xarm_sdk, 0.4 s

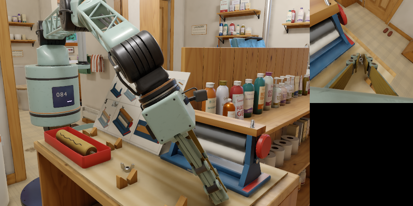R 1242 -139 50, 41 33 -85, 62 -78 0, 17. Camera 1519 -586 358, -71 67 -21, 68 73 0
arm.set_servo_cartesian([1242.1, -138.7, 49.8, -179.9, -31.4, 38.5])
arm.set_gripper_position(80)

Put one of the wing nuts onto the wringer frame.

arm.set_servo_cartesian([1243.6, -112.0, 135.3, -180.2, -30.8, 34.9])
arm.set_gripper_position(41)
